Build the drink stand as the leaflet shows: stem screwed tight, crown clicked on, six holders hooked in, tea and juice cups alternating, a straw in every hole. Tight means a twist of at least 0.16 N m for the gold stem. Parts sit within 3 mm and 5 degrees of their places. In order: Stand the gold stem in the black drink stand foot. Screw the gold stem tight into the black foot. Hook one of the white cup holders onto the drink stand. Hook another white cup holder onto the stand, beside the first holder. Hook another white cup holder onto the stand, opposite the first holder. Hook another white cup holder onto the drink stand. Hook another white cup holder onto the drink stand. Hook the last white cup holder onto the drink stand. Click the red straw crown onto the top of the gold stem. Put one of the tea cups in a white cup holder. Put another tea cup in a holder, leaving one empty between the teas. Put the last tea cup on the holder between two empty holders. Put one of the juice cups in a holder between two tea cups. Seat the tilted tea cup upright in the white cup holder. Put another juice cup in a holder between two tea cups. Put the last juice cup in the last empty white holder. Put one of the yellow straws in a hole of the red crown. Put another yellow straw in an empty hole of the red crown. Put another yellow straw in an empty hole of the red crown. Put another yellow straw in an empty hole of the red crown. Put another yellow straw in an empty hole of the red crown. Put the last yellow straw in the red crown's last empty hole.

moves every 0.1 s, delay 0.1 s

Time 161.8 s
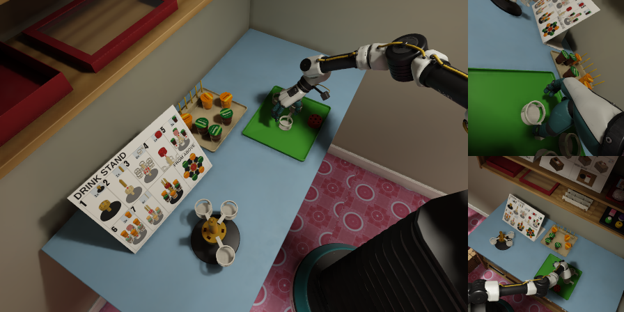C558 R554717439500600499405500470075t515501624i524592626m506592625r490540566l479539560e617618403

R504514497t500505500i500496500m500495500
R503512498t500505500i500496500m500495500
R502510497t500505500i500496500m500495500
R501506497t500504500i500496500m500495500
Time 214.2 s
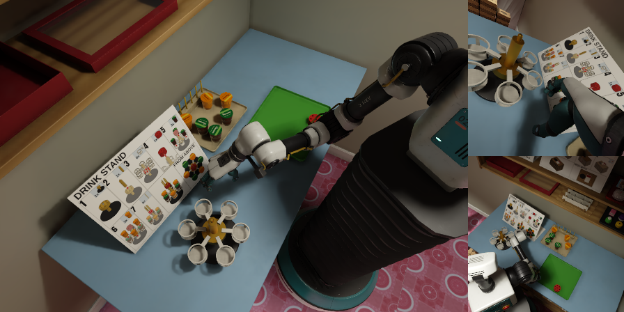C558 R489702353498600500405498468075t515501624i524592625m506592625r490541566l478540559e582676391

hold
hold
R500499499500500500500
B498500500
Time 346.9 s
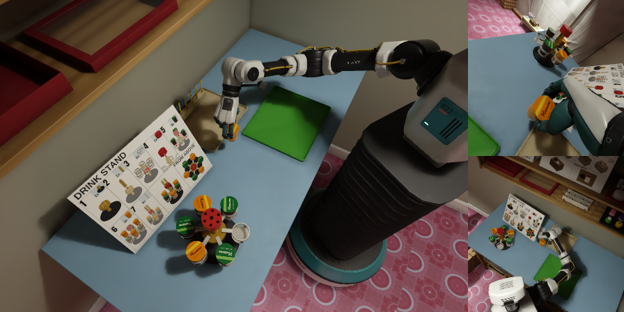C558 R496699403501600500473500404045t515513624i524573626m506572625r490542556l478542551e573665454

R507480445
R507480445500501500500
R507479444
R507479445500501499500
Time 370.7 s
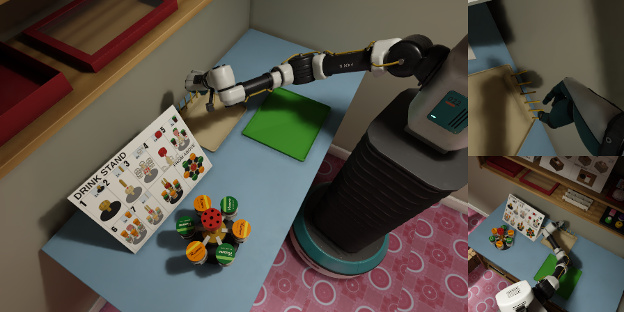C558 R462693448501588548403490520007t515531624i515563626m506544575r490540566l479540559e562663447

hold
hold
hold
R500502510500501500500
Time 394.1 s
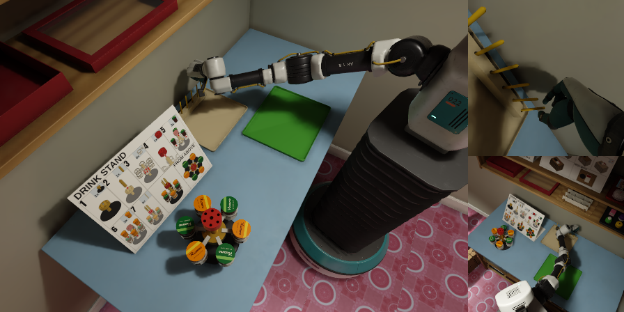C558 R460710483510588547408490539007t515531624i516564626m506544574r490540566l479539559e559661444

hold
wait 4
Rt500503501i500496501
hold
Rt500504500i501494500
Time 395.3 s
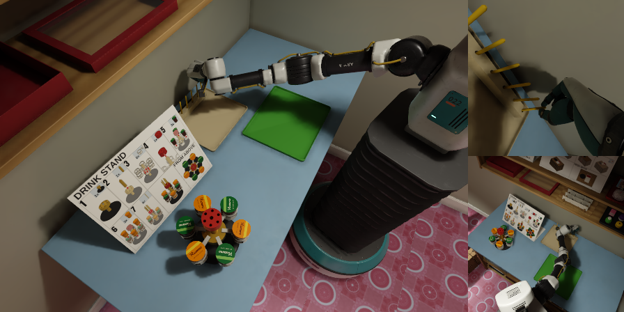C558 R460710484510588547408490538000t515536625i516555626m506544574r490540566l479539559e559661444

Rt501506498i501493498m500500497r500500498l500500498
Rr500500497
Rt500507498i501493498m500500497l500500497
Rm500500497r500500497
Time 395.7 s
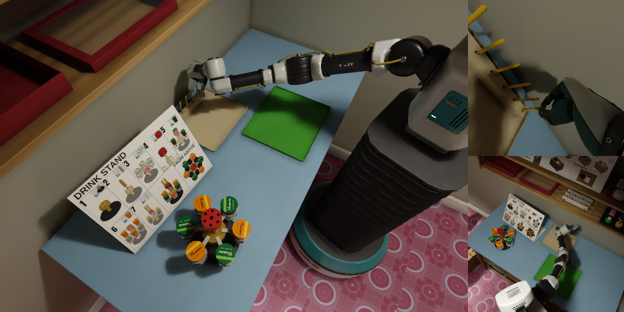C558 R460710484510588547408490538000t515537624i517554626m506544571r490540563l478540557e559661444

Rm500500497r500500497l501501498
Rm500500497l501501498
R503497499
R502492499m500500498r500501499l500500499
R502486500
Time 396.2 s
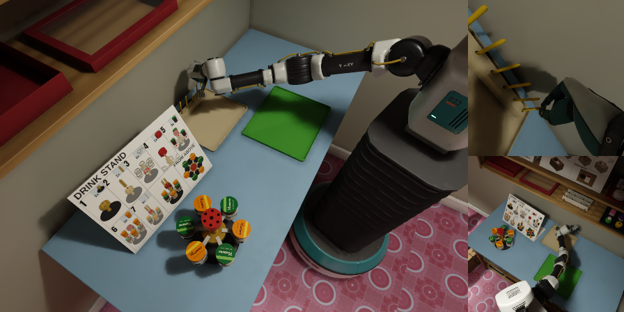C558 R460710483510588547408490539000t515537624i516554626m507544568r490540560l479540554e559661444

R501478500
R502474499
R503470498
R506470494
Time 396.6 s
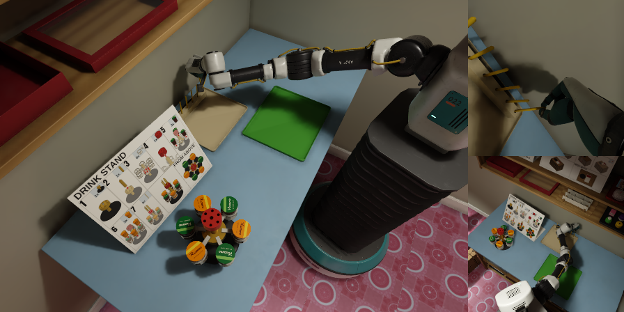C558 R460702483510588547408490538000t515537624i516554626m507544566r490541560l478540554e559659448

R512474481
R520480467500499500500
R526485456500498500500
R528487452500498500500
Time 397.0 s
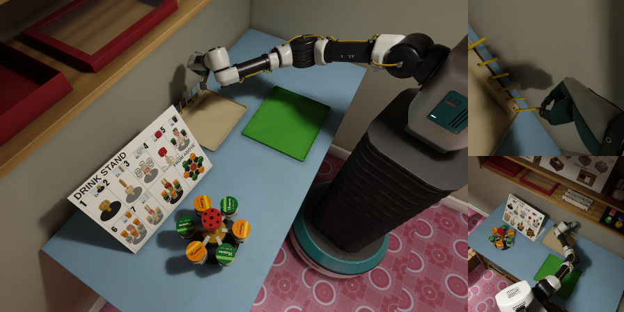C558 R465693475509587548408490537000t515537624i516554626m507544566r490541560l478540554e563652458

R528488449500497500500
R526489448500497499500
R523489450499496499500e500511497
R518489453498496499500e504546486
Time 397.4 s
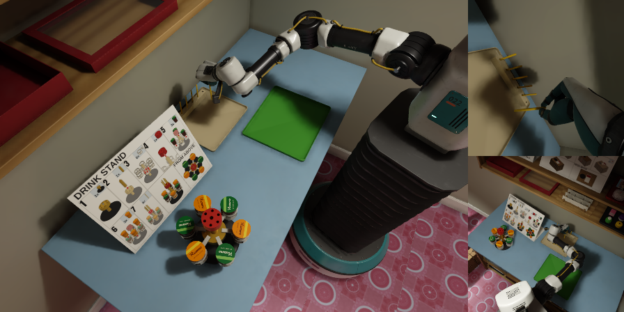C558 R475690455507587549406489533000t515537624i516554626m507544566r490541560l478540554e564637466

R514487453499494499500
R511487448500492499500
R508486445500491500500
R505486443500490500500
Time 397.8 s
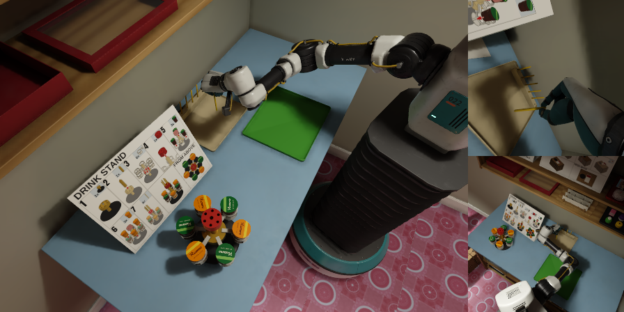C558 R480685436503588548404490524000t515537624i516554626m507544566r490541560l478540554e565657457

R502485443500489500500
R499486443500488500500
R498486444500487500500
R498485444500487500500
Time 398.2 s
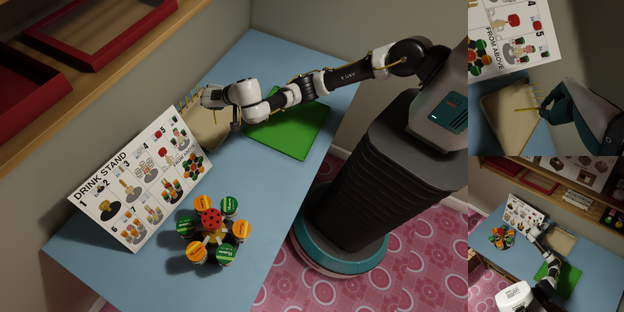C558 R479680413496588548401490509000t515537624i516554626m507544566r490541560l478540554e563674433

R499485445500488500500
R499485445499488501500
R499485445499489500500
R499484445499489500500
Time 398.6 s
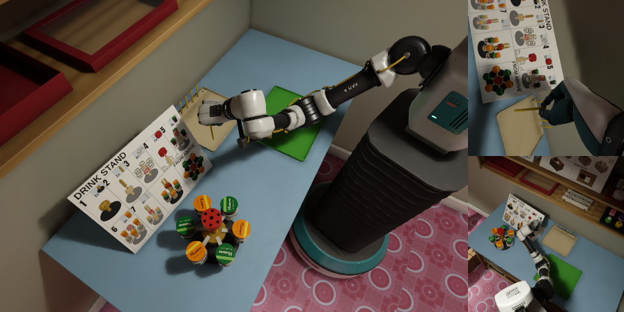C558 R478674391488588546401490492000t515537624i516554626m507544566r490541560l478540554e563679409

R500484445500490500500
R501484445500490501500
R501484445500491501500
R501484446500491501500
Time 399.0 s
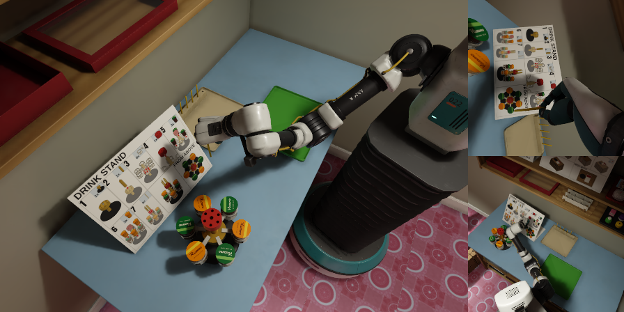C558 R477669369482588544403490479000t515537624i516554626m507544566r490541560l478540554e564675388

R501484446500492500500
R501484445500492500500
R501484446499492500500
R502483446499492501500
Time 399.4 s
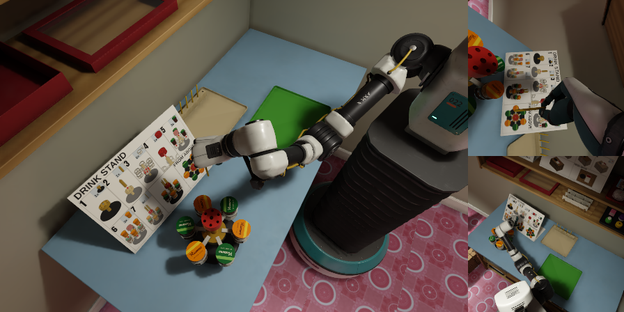C558 R477663347477588542406491468000t515537624i516554626m507544566r490541560l478540554e566667370

R502483447500493501500
R502484449500493501500
R502487456500494500500
R502490464499495500500
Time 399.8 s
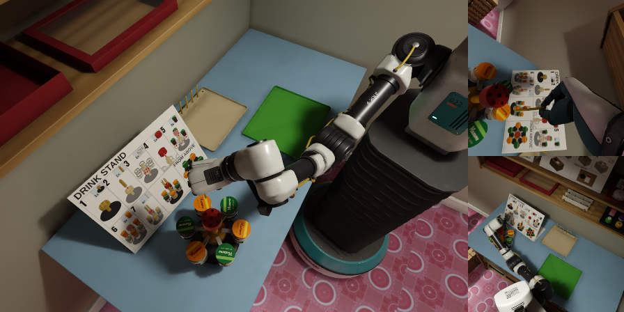C558 R477657326473588539409490459000t515537624i516554626m507544566r490541560l478540554e568656358

R502494475500496500500
R501499485
R501502493
hold
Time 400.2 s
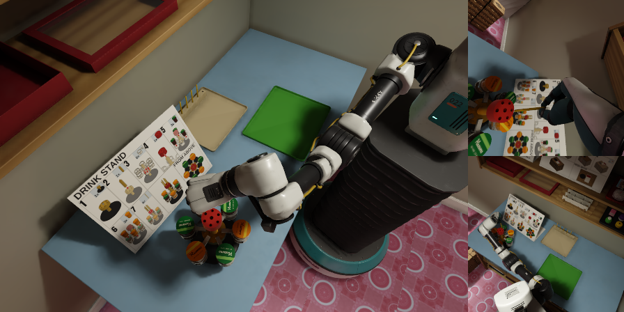C558 R477656317471588539411491455000t515537624i516554626m507544566r490541560l478540554e569649353

R502499500499500501500
hold
hold
hold
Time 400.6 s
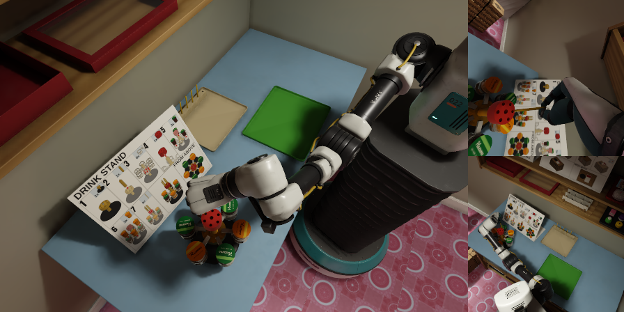C558 R477657316471588538411490455000t515537624i516554626m507544566r490541560l478540554e569650353

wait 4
R501498501
hold
hold
hold
R502498500
hold
hold
R503499501
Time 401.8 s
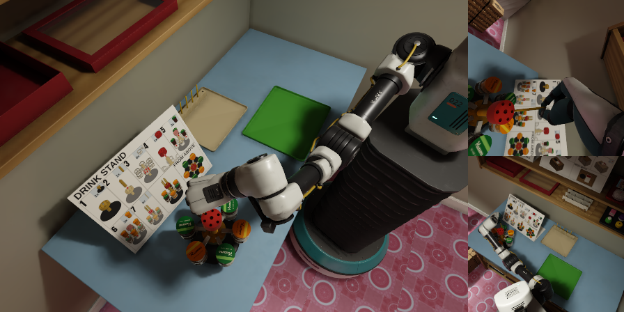C558 R477657316471588538411490455000t515537624i516554626m507544566r490541560l478540554e569650353

R505500502498500502500
R507500503497500503500
R506502502498500503500
R504502501
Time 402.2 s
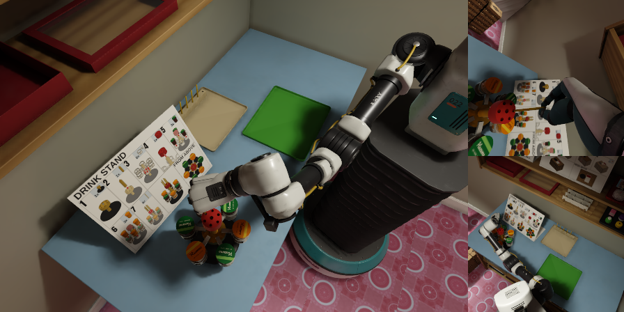C558 R478657317468588535412486455000t515537624i516554626m507544566r490541560l478540554e570653353

R502504500
R502504500
R501505500
R501505500
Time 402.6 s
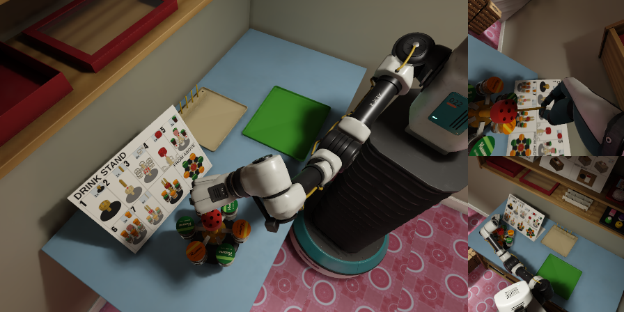C558 R478660317468588535412486455000t515537624i516554626m507544566r490541560l478540554e571655354

R500504500
R500504500
R499503500
R499503500
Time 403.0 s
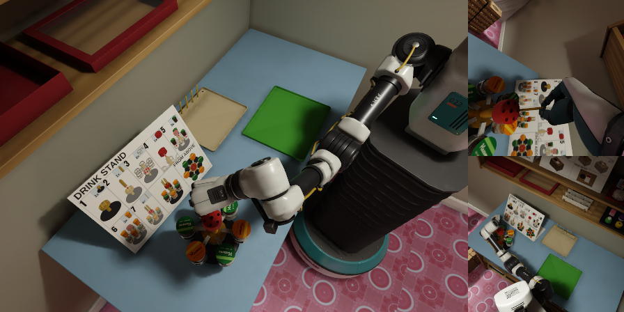C558 R478662317468588535412486455000t515537624i516554626m507544566r490541560l478540554e571656354

R500503500
R501504500
R501504500
R501502500
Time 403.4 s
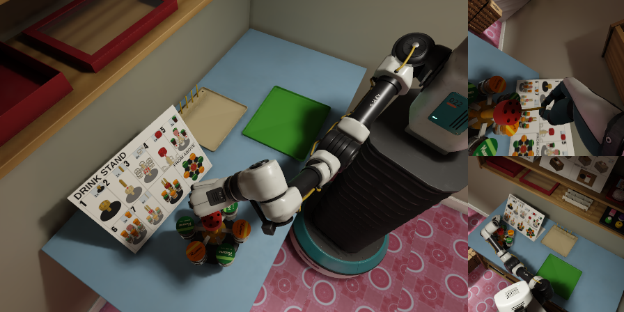C558 R477664317468588535412486455000t515537624i516554626m507544566r490541560l478540554e571657355

R501500500
R502500500
R503500500t502506499r500501499
R504500500
R505500500
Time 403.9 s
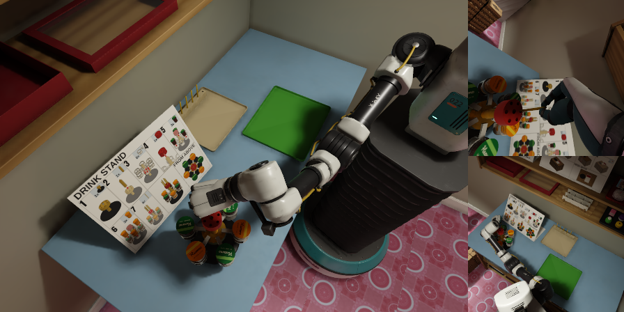C558 R477665317468588535412485455000t515538624i516554626m507544566r490541560l478540554e571657355

R501499500
hold
hold
hold
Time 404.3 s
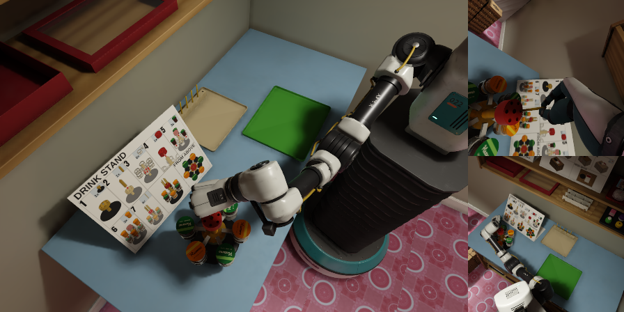C558 R477665317468588535412486455000t515538625i516554626m507544566r490542559l478540554e571657355

hold
hold
R503500500
R505500501
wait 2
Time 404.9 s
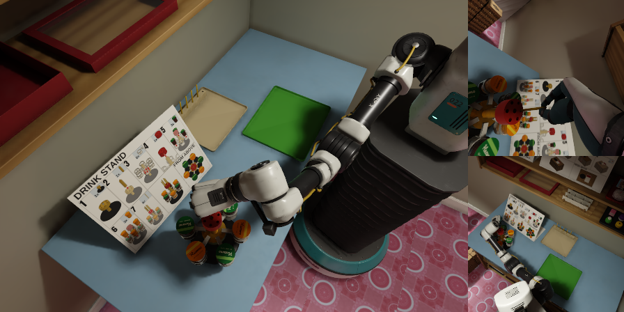C558 R478665317468588535412485455000t515538625i516554626m507544566r490542559l478540554e572658355

hold
R502500500t500500499i500501500l501500500
hold
Ri500501500
R502498500499500501500i500501500
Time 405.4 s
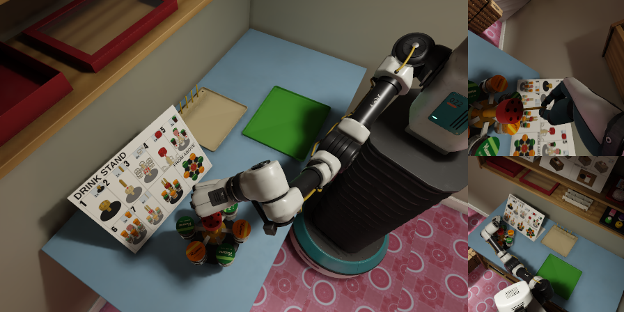C558 R478665317468588535412486455000t515537624i516555626m507544566r490542559l479540554e572658355

Rt500502500i500501500
Rt500501500
Ri501500500
Ri501499500
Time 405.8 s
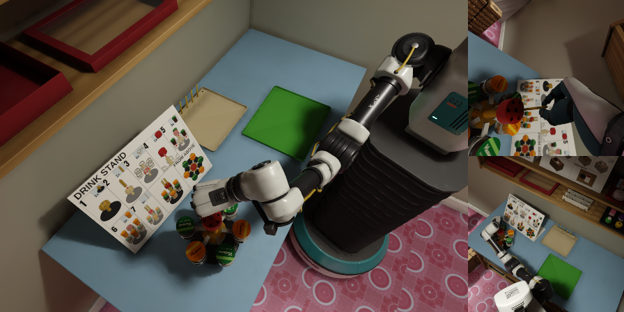C558 R478665317467588535412485456000t515538624i516557626m507544566r490542559l479540554e572659355

hold
hold
R502487500501500499500t500493500i498506498m500500506r500500504l500499505
R502476502t500491500i498508498
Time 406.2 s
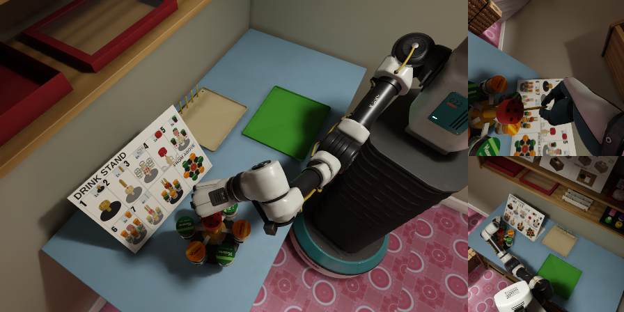C558 R478665317467588535412485456000t515538624i517557627m507544566r490542559l479540554e572659355

R501472513501501499500t500494500i498506499m500500506r500500504
R501479528501502498500t500498500l500500502
R501491543501503498500t500501500i500500501r500500502
R502503551501503498500
